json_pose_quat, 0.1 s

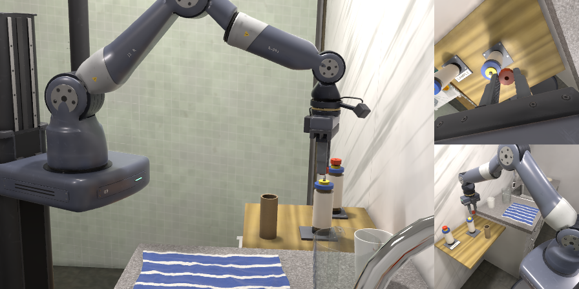R 618 186 178, 1 0 -100, 12 -99 0, 27. Base. Camera 942 -938 476, -46 86 -21, 88 47 1
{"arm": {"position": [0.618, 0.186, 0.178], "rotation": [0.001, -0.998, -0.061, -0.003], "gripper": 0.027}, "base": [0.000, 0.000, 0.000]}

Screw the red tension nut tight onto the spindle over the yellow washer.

{"arm": {"position": [0.608, 0.204, 0.184], "rotation": [0.000, -0.997, -0.078, -0.002], "gripper": 0.011}}
